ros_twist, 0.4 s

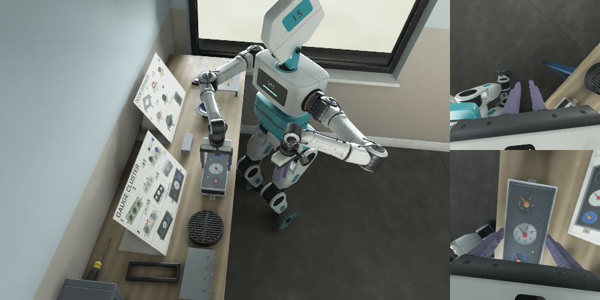R 486 68 53, 1 0 -100, 77 -64 1, 111. L 333 330 154, 1 0 -100, 100 10 1, 23. Base. Camera 1000 842 1225, -39 -53 -75, -83 56 3

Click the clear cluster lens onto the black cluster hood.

right_twist: {linear: {x: 0.005, y: 0.001, z: 0.040}, angular: {x: 0.00, y: 0.00, z: 0.00}}
right_gripper: {position: 0.101}
left_twist: {linear: {x: 0.000, y: 0.000, z: 0.000}, angular: {x: 0.00, y: 0.00, z: 0.00}}
left_gripper: {position: 0.023}
cmd_vel: {linear: {x: 0.000, y: 0.000}, angular: {z: 0.000}}
